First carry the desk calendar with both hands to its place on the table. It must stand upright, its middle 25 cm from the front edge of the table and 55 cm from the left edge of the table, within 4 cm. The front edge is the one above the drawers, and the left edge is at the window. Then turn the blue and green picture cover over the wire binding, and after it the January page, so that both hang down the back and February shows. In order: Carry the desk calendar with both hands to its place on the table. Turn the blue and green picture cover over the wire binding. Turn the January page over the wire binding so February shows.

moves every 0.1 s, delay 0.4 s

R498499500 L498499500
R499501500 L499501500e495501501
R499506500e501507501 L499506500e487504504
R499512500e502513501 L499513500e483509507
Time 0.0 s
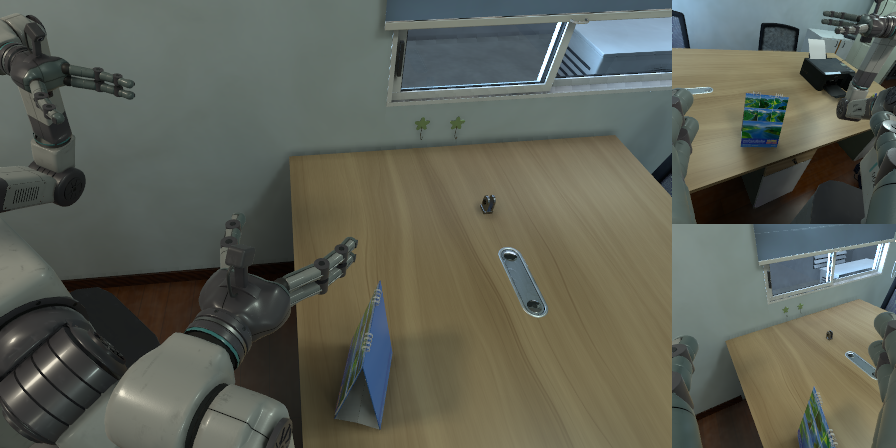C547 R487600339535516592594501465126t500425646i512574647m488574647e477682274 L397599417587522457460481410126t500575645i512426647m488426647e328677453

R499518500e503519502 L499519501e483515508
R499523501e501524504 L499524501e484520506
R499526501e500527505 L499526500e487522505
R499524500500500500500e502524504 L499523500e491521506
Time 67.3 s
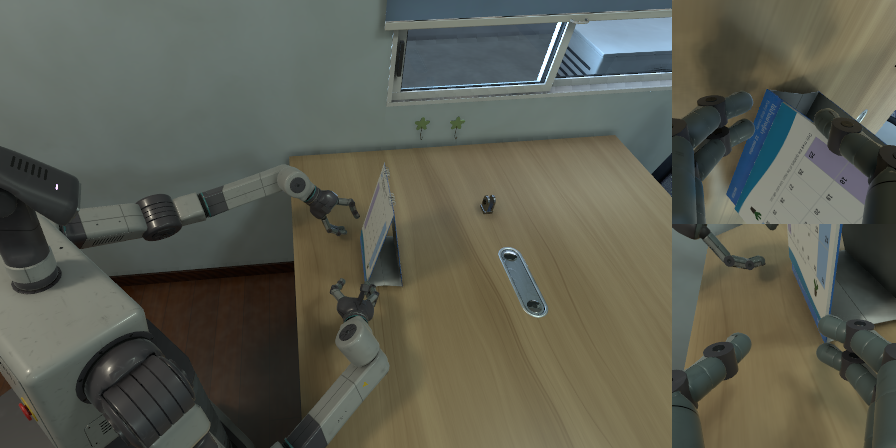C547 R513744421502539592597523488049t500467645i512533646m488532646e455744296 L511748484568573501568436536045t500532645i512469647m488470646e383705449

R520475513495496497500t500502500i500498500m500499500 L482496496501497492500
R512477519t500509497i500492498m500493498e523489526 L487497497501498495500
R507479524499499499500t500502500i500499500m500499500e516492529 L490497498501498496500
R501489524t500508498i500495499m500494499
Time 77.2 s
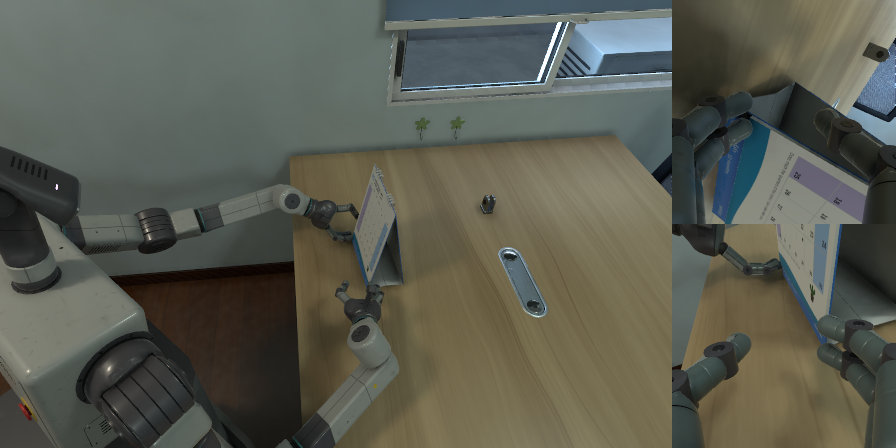C547 R516744420496539592597522495049t500466646i512532647m488533646e458744298 L515751482582557506552422535046t500532645i512469647m488468647e378714446

L499497499
L499496500
hold
L498498499m500503500
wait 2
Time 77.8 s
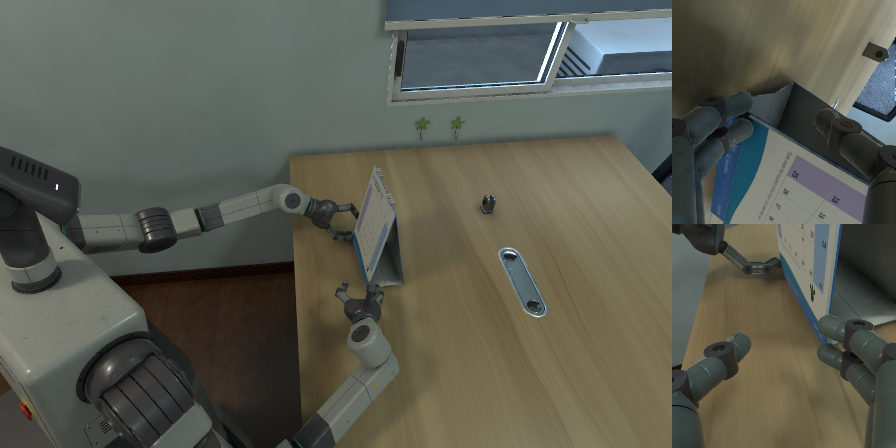C547 R516744420496539592597522495049t500466646i512532647m488533646e458744298 L515750482582557506552422535046t500532645i512469647m488468647e378714446

Lm500503499
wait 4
L497497500
hold
L496497501
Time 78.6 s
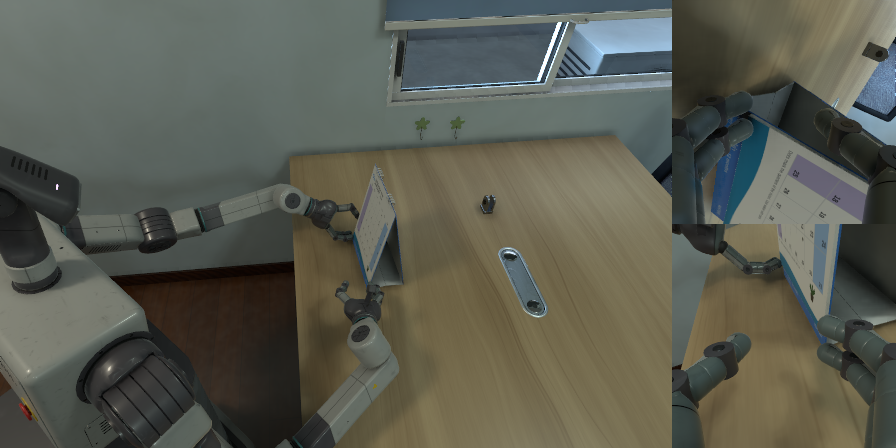C547 R516744420496539592597522495049t500466646i512532647m488533646e458744298 L515750482582557506552422535046t500532645i512469647m488469647e378714446

L496496501500500502500
L495496501500500503500
L495495501499500504500m500503500
L495495500499500504500
L495495501499500505500
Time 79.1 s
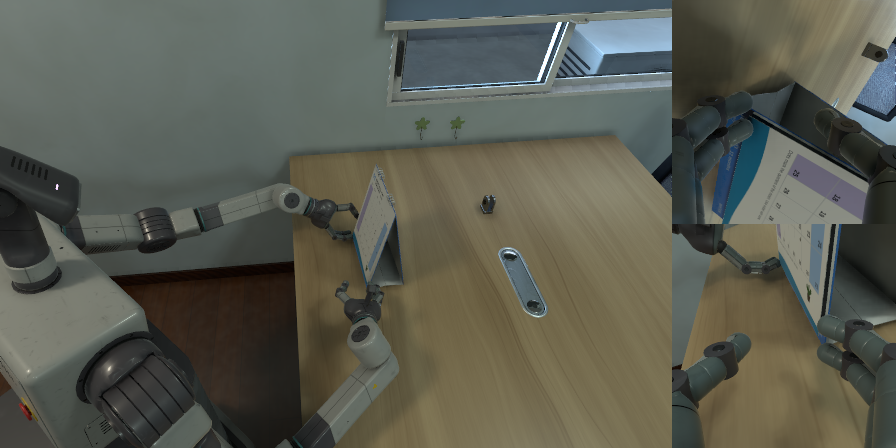C547 R516744420496539592597522495049t500466646i512532647m488533646e458744298 L515750482582557506552422535045t500532645i512469647m488469646e378714446

L495496500499500505500
L496495500499500504500
L496495500499500503500
L496495500499500503500
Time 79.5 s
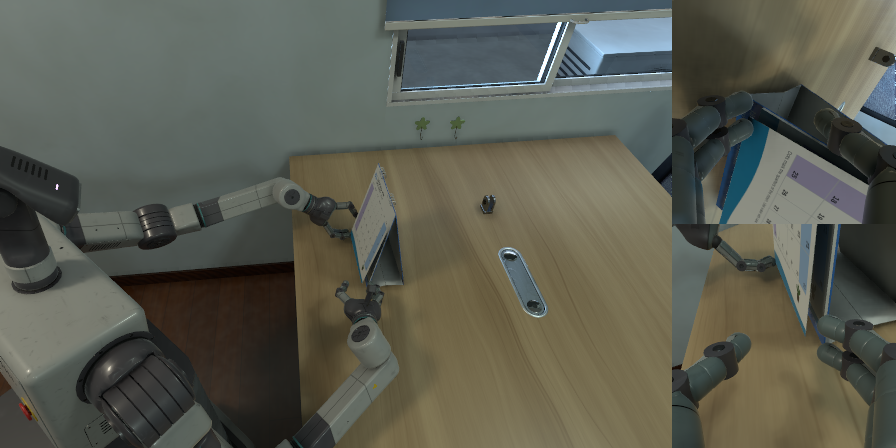C547 R516744420496539592597522495049t500466646i512532647m488533646e458744298 L513749482578562505557426536045t500532645i512469647m488469647e378713448

L496496500499500503500
L496496500
L497497500500500501500m500502499
hold
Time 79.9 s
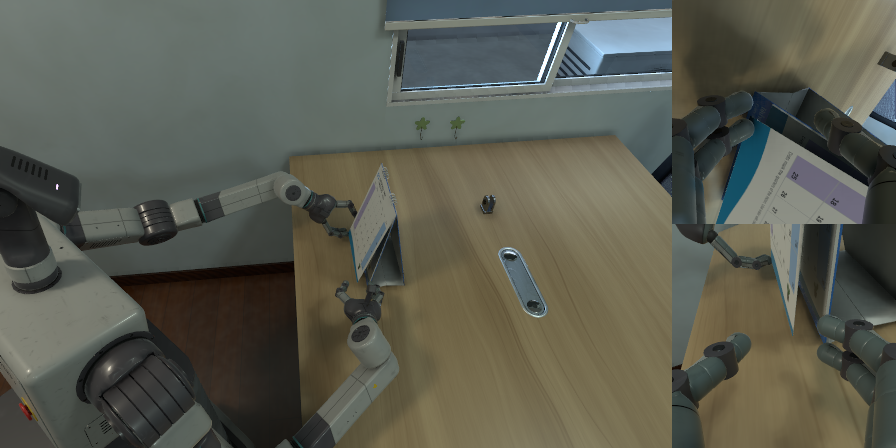C547 R516744420496539592597522495049t500466646i512532647m488533646e458744298 L512748483574567505561430537045t500532645i512469647m488470647e379710449

hold
hold
R497498510500505500500
R495498520500511500500
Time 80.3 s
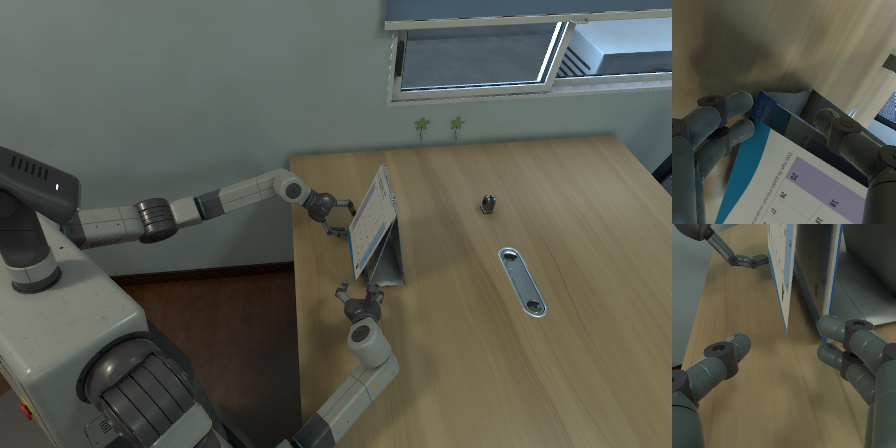C547 R516744420496539592597522495049t500466646i512532647m488533646e458744298 L511748483572569504563432537045t500532645i512469647m488470647e379709450

R493498524500512500500
R494498524500511500500 Lm500501500
R495498523500508500500
R494498524e497503522
R495498520e500502520
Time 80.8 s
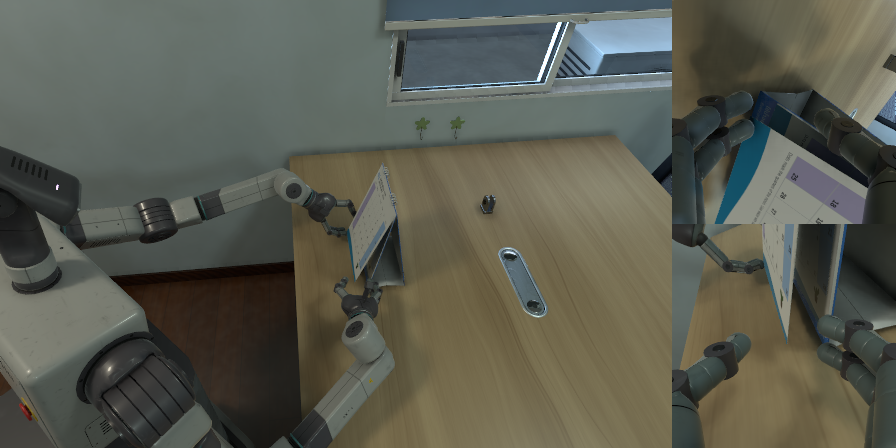C547 R515744426505539592596523485049t500466646i512532647m488533646e455745301 L511748483572569504563432537045t500532645i512469647m488470646e379709450

R496498517 L498498500
R498498509 L498499505500500497500
R498497503501501500500 L497501512500500494500
R495495500501502503500 L491502522500500490500
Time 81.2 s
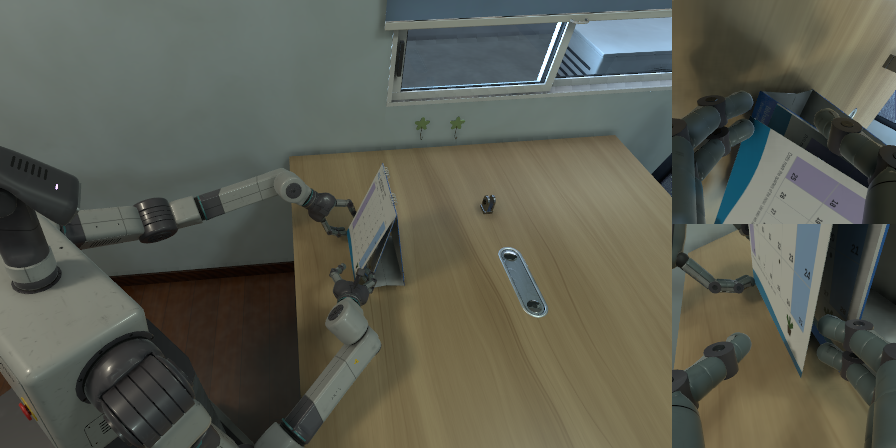C547 R514744434513539591595523477049t500466646i512532647m488533646e454746306 L511748483572569504563432537045t500532645i512469647m488469646e379709450

R492491499502503508500 L485500529501500487500m500499500
R488487499504505513500 L476499533501500485500
R485483499505506518500t500499500i500501500 L472497529501500484500
R482476500506507521500e482505514 L479497518501500489500
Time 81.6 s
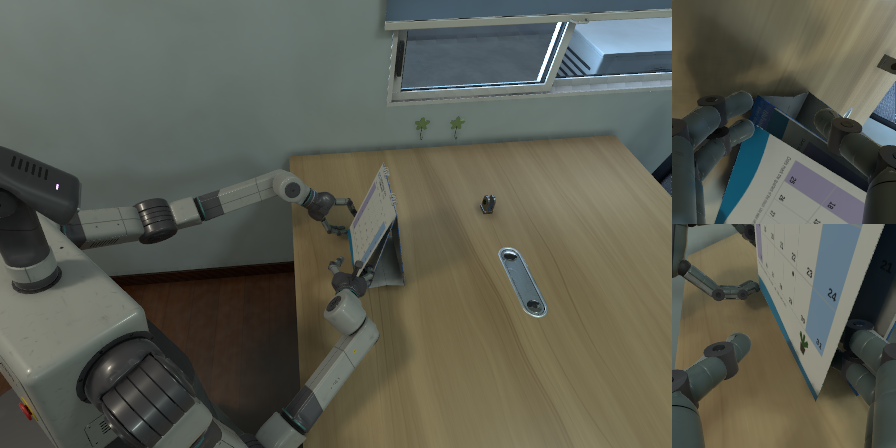C547 R513743439513539591594523477049t500466646i512532647m488533646e454746310 L511748486575566504560429537045t500532645i512469647m488470646e378710450

R480468500506507523500t500498500i500502500m500501500e480504518
R479462499506507524500e482503521
R479457499507507524500t500498500i500502500m500502500e484501523
R479455500507507525500e485501526
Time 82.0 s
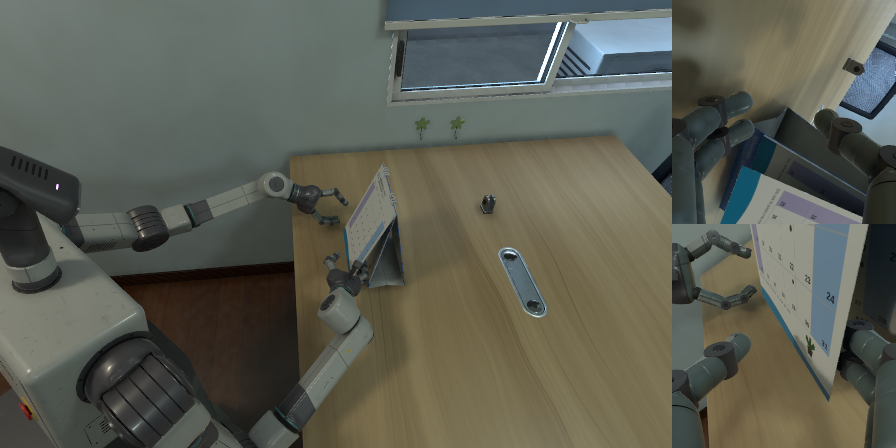C547 R508739439512537592587541472050t500466646i512533647m488533646e450748312 L503748498587549505545418536045t500532645i512469647m488469646e369718450

R480453501507506525500t500498500i500502500m500502500e487498530
R487454501506505524500e493496532
R493450501507505525500t500498500i500502500m500502500e499493536
R499451501507504525500e503491539
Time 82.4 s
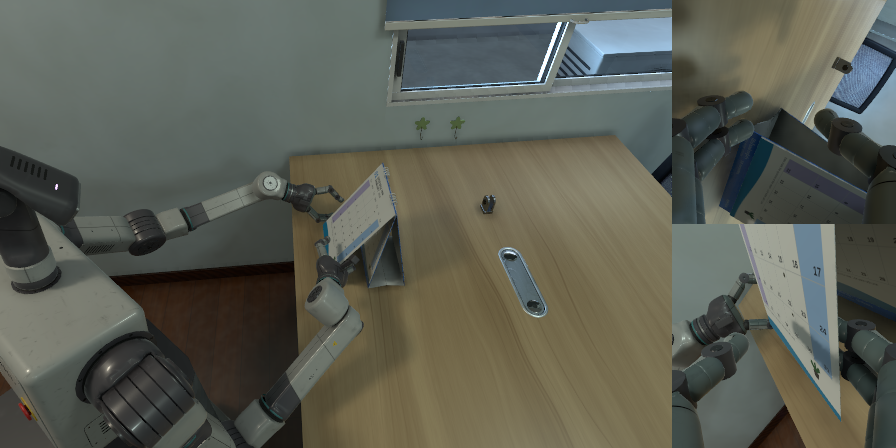C547 R500724439510532594564571469053t500464646i512534646m488534646e441749319 L501748500589546505542416536045t500532645i512469647m488469646e368720449

R503450501508503525500t500498500i500502500m500502500e512489536
R506451501507503524500e519487531
R508452501506503525500t500498500i500503500m500502500e528486524
R515454501505503526500i500502500e531483526
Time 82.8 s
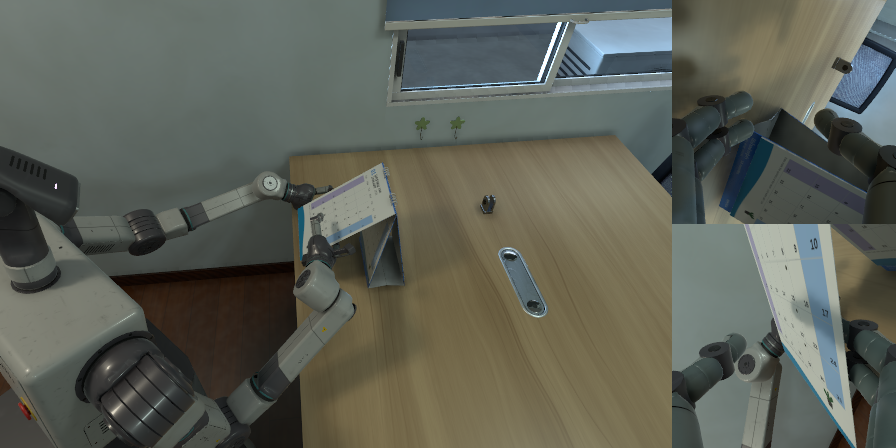C547 R494704439507526596531591473056t500463646i512536646m488536646e437748332 L501748500589546505542416536045t500532645i512469647m488469646e368720449

R523458501504503526500t500498500i500503500m500502500e528478532 L498498499
R528459502503502526500t500498500m500502500e527473536 L495495500
R529462502502502525500t500497500i500503500m500503500e526470533 L490490502
R532465502502502526500i500502500e526468530 L484485503
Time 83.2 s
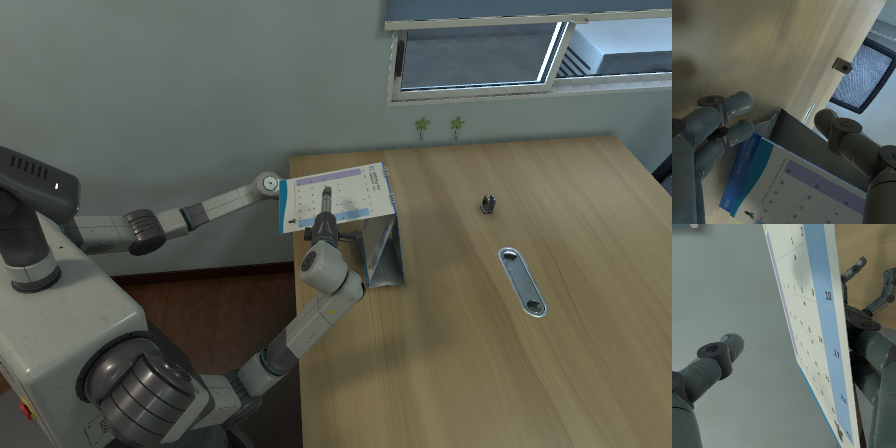C547 R496683440503518598493598482060t500461645i512538646m488538646e444743346 L501748500589546505542416536045t500532645i512469647m488469646e368720449

R535470502501502526500t500497500i500502500m500502500e525469525 L480481504
R538478502500503526500e524470520 L479480504
R541483502500503526500t500498500i500503500m500502500e523471515 L479479504500500500500
R542487502500503526500t500498500i500502500e522472512 L479479504
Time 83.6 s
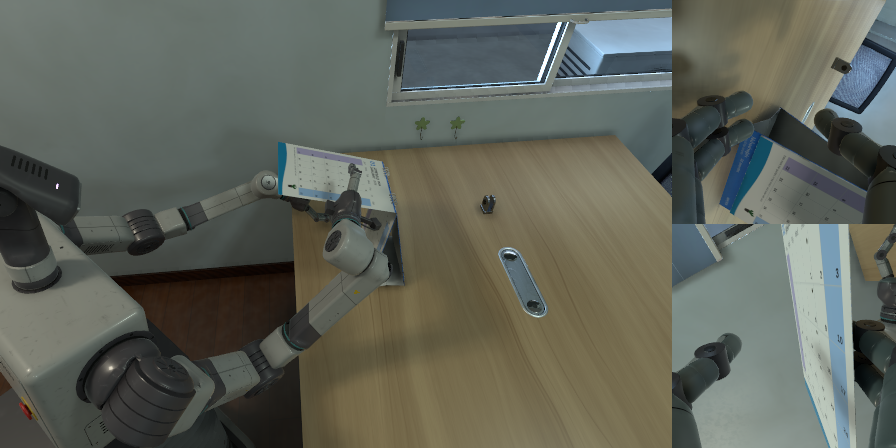C547 R508666441500515599456589486064t500459645i512540646m488540646e456732360 L499746500589546505542416536045t500532645i512469647m488469646e366721450

R541490501500504525500t500498500i500503500m500503500e521474509 L480480504
R539496499500504526500t500498500e518478506 L482483504
R534502498500504526500t500498500i500502500m500503500e514482504 L486486503
R531506498499504525500t500497500i500502500e512485502 L490489502
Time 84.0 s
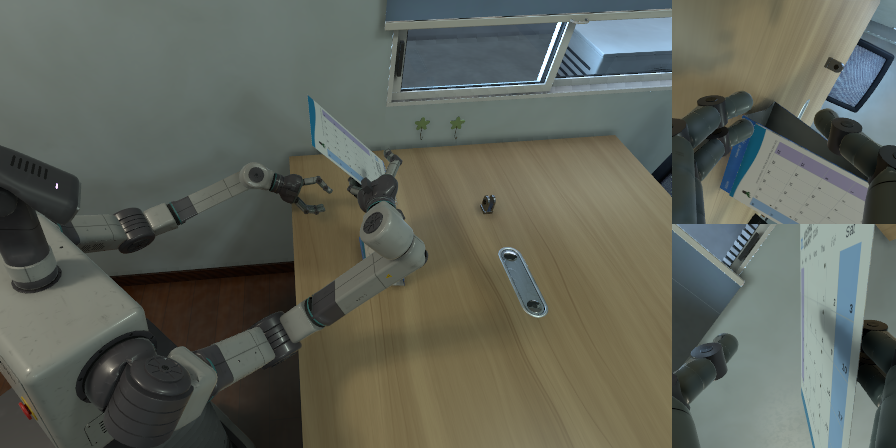C547 R525657443497514599425565488069t500456645i512542646m488542646e466719369 L491739502588546505542416536045t500532645i512469647m488469646e357722453

R530508498499505525500i500502500m500502500e512486500 L492492501
R529510497499505526500t500497500i500503500m500503500e511487499 L495495500
R527511498500504526500e513490495
R524514499500504525500t500498500i500503500m500503500
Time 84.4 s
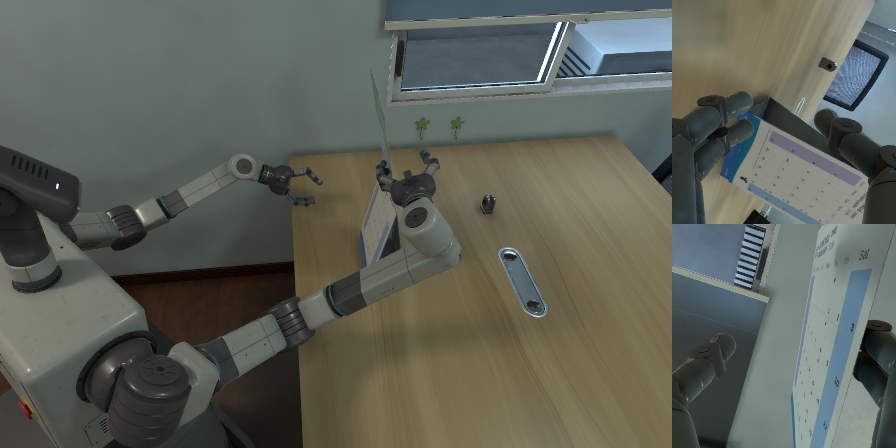C547 R541655443496514599405531492074t500454645i512545646m488545646e474709372 L484732504588546505542416536045t500532645i512469647m488469646e350722456

R522516499499504525500t500498500
R519518500499504526500t500498500i500502500m500502500e511498492
R518517499499504526500t500498500i500502500m500502500e511499490
R517518499499504525500t500498500i500502500m500502500
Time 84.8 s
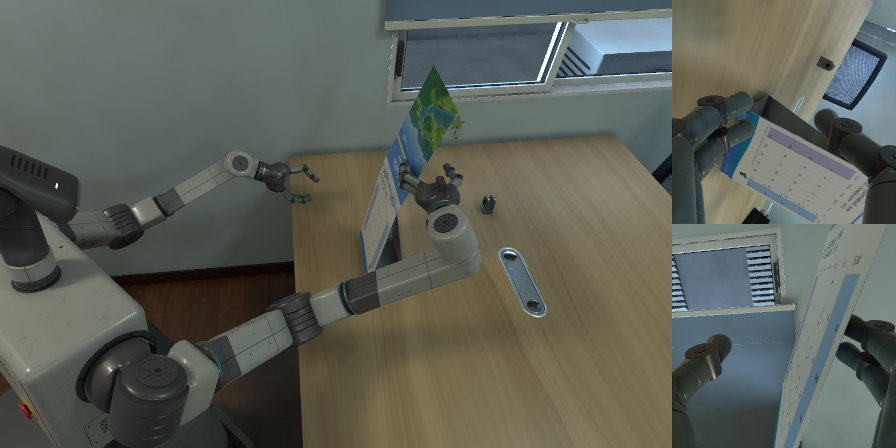C547 R554660443496514599400493497080t500451646i512548646m488548646e479704371 L482730505588546505542416536045t500532645i512469647m488469646e349722456

R516518499500504525500t500498500i500502500m500502500
R512523499500504525500t500498500i500502500m500502500
R508527499499504525500m500502500
R505531498499504526500
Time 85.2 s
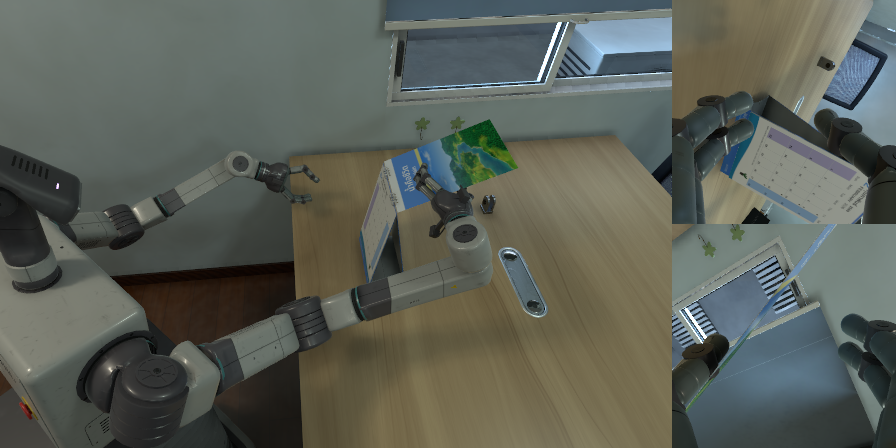C547 R564669443496514599411455503084t500449646i512550647m488550646e483703368 L482731504588546505542416536045t500532645i512469647m488469646e349722456

R503532498499504526500e500509493
R501533498499504526500e499511493
R499533495499504526500t500499500i500501500e496511495
R494536488500504525500e491516496
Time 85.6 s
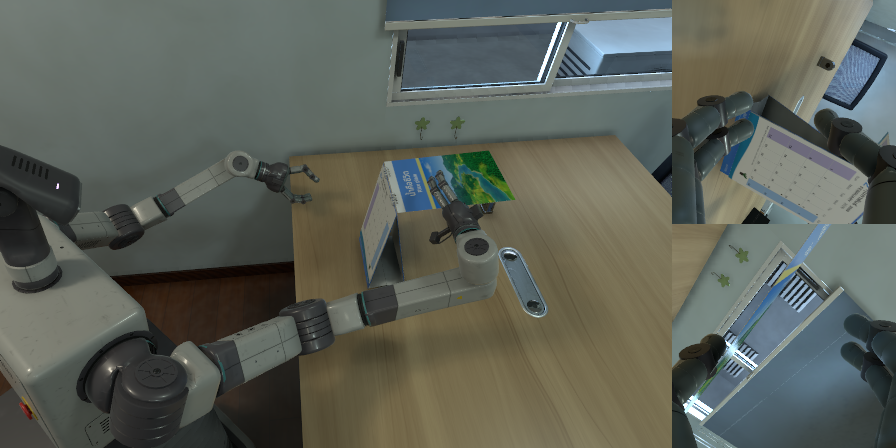C547 R570679443496514599434426508088t500447646i512552647m488552646e485703366 L482730504588546505542416536045t500532645i512469647m488469646e349722456

R491534479500503521500e488519495
R491525467500502513500e490519492
R493514460e494516490
R496504472500500501500e499508492
